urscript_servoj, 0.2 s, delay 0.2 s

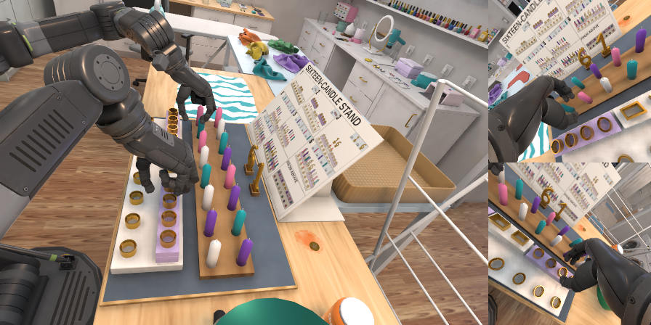R joints 115 45 -83 113 -100 89 -119, 482 -152 143, -6 -4 -100, 99 11 -6, 32, tips 15 22 125, 24 69 126, 6 70 126, -10 40 66, -21 39 60. L joints 111 39 -85 103 71 -85 66, 545 132 121, 0 -1 -100, -100 -2 0, 30, tips 15 -26 123, 24 -70 125, 6 -71 125, -10 -40 65, -21 -39 59. Torso joints 215. Base. Camera 492 -510 508, 26 74 -62, 96 -17 20
servoj([2.0137, 0.7896, -1.4480, 1.9716, -1.7519, 1.5507, -2.0848]) # right
rq_move(170) # right
set_thumb([0.015, 0.022, 0.125]) # right
set_index([0.024, 0.069, 0.126]) # right
set_middle([0.006, 0.070, 0.126]) # right
set_ring([-0.010, 0.040, 0.066]) # right
set_little([-0.021, 0.039, 0.060]) # right
servoj([1.9347, 0.6723, -1.4815, 1.8060, 1.2310, -1.4876, 1.1548]) # left
rq_move(176) # left
set_thumb([0.015, -0.026, 0.123]) # left
set_index([0.024, -0.070, 0.125]) # left
set_middle([0.006, -0.071, 0.125]) # left
set_ring([-0.010, -0.040, 0.065]) # left
set_little([-0.021, -0.039, 0.059]) # left
set_torso([0.215])
set_base([0.000, 0.000, 0.0000])

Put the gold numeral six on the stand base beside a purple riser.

servoj([2.0653, 0.9683, -1.3102, 1.9620, -1.5438, 1.5192, -2.4630]) # right
rq_move(187) # right
set_thumb([0.015, 0.027, 0.124]) # right
set_index([0.024, 0.066, 0.125]) # right
set_middle([0.006, 0.067, 0.125]) # right
set_ring([-0.010, 0.041, 0.066]) # right
set_little([-0.022, 0.039, 0.060]) # right
servoj([1.9223, 0.3983, -1.5006, 1.3393, 1.2181, -1.3971, 0.9681]) # left
rq_move(232) # left
set_thumb([0.016, -0.035, 0.122]) # left
set_index([0.023, -0.063, 0.125]) # left
set_middle([0.006, -0.064, 0.123]) # left
set_little([-0.021, -0.040, 0.059]) # left
set_torso([0.214])
set_base([0.000, 0.000, -0.0005])
